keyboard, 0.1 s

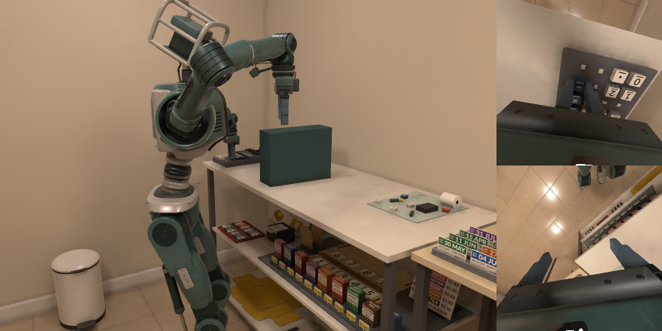R 100 165 1222, 0 100 0, 1 0 100, 110. L -101 510 2238, -1 100 -1, -48 0 88, 21. Base. Camera 562, 0 24 97, 100 2 0

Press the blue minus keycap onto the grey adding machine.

L> f4 x9
